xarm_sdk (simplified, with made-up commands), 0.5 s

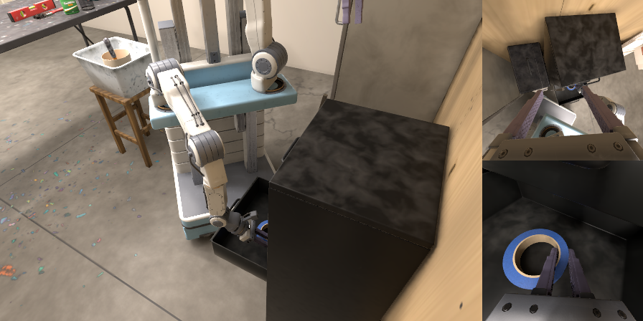R 676 69 388, 27 72 -65, 94 -35 0, 21. L 516 336 1118, 37 -4 -93, 57 -78 26, 80. Camera 1258 -153 1390, -72 15 -68, 25 97 -5
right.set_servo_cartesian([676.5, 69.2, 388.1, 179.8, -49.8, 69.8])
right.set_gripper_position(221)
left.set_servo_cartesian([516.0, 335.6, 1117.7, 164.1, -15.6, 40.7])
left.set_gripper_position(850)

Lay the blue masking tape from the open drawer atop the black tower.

right.set_servo_cartesian([645.0, 37.4, 475.7, 180.0, -49.8, 69.7])
right.set_gripper_position(0)
left.set_servo_cartesian([515.9, 335.6, 1117.7, 164.1, -15.6, 40.7])
